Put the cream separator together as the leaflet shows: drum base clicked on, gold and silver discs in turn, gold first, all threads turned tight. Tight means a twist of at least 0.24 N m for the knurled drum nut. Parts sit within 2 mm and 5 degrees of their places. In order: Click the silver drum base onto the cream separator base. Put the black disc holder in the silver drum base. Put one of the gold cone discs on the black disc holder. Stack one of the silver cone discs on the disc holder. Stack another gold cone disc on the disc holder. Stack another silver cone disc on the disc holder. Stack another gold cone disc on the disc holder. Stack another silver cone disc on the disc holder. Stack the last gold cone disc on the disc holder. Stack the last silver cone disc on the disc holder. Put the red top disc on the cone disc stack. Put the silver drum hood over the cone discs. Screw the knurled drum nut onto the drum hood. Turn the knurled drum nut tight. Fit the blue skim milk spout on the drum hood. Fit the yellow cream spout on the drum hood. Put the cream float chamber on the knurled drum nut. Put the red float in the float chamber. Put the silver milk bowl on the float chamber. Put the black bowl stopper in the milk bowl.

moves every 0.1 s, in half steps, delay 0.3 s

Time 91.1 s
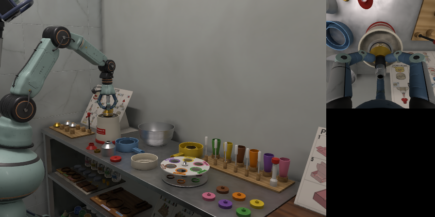C512 R420594697500600500476500597027t500477632i518510632m482510632e373494634

hold
Rt500500501
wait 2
R500484500
R500464502
R498434502500498500500
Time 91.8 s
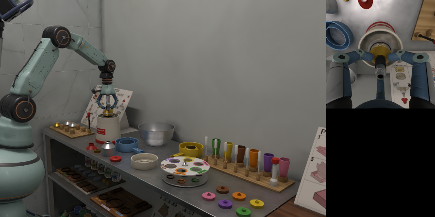C512 R420594697500600500476500597036t500474633i522513632m478513633e373494634

R492416506t500498500i502501501m498501500
R470432526500496500500
R444466548500494500500i502501500
R430508560498494500500
